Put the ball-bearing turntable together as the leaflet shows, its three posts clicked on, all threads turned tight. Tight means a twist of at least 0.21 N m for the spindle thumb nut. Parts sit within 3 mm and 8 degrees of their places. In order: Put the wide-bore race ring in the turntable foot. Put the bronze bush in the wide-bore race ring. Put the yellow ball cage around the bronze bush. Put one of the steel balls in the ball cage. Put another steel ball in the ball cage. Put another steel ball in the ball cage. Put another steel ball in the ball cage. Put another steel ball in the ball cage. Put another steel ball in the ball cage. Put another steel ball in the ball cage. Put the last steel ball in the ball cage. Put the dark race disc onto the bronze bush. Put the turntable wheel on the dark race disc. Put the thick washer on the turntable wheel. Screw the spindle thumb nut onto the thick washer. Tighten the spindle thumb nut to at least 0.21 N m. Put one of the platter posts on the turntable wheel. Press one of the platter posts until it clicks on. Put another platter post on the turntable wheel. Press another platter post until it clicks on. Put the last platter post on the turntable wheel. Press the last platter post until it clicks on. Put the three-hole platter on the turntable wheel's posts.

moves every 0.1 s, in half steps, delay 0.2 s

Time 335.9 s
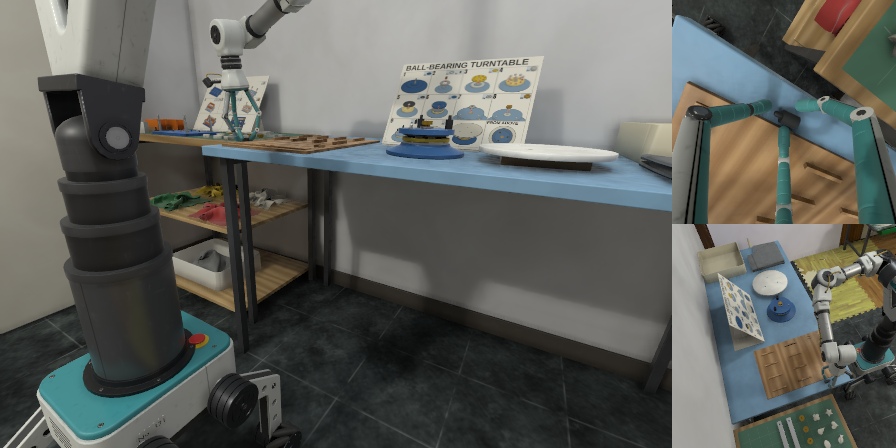C519 R427520520506599512547486587032t500477700i520511700m481511699e489422458

R490500503
hold
hold
hold
hold
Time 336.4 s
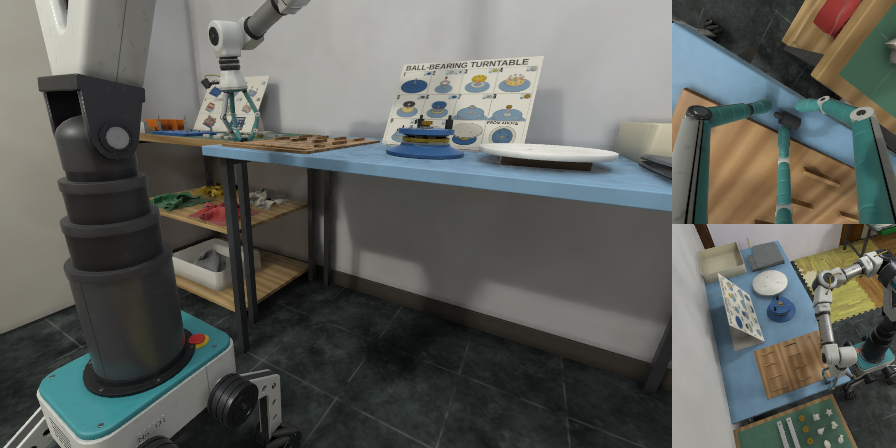C519 R426521521506599512547486587033t500477700i520511700m481511699e487423458

R502500501t500503500i498499500m502499501
R507502502t500505499i494497498m504497499
R509502502t500502500i498499500m501499500
hold
Ri502501501
